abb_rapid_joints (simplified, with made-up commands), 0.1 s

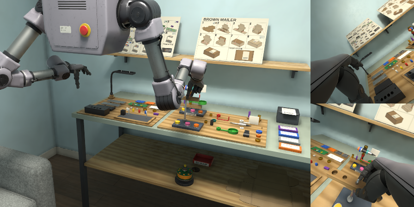R joints 5 14 109 27 -75 11, 511 -276 967, 0 30 -95, 100 1 0, 21, tips 15 28 124, 22 64 126, 5 64 125, -12 42 56, -28 39 51. L joints -44 21 136 -17 -27 34, 339 310 1030, 50 0 -86, -86 0 -50, 96, tips 15 12 123, 26 -105 124, 5 -106 125, -16 -106 122, -40 -102 103. Torso joints 651. Base. Camera -890 -669 1377, 88 37 -30, 40 -92 2
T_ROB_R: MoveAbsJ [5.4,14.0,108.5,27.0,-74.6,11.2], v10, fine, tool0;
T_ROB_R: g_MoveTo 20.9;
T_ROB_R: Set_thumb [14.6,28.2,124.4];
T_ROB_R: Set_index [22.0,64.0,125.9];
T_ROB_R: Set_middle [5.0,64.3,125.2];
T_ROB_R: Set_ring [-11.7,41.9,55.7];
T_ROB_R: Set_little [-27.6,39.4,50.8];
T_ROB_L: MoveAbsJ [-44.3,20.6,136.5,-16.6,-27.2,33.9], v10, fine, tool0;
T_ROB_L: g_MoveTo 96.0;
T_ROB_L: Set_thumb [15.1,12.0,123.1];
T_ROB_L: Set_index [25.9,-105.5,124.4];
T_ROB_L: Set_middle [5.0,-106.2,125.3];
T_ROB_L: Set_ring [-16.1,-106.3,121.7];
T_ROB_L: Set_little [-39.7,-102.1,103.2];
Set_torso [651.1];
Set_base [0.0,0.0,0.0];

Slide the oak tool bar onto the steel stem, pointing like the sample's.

T_ROB_R: MoveAbsJ [4.4,12.9,103.9,26.6,-69.6,8.5], v200, fine, tool0;
T_ROB_R: g_MoveTo 6.3;
T_ROB_R: Set_thumb [16.9,46.3,119.3];
T_ROB_R: Set_index [21.0,53.5,122.9];
T_ROB_R: Set_middle [5.0,57.2,122.5];
T_ROB_R: Set_ring [-11.6,42.0,55.6];
T_ROB_R: Set_little [-27.2,39.1,51.6];
T_ROB_L: Set_thumb [15.0,12.0,123.1];
T_ROB_L: Set_little [-39.7,-102.0,103.2];
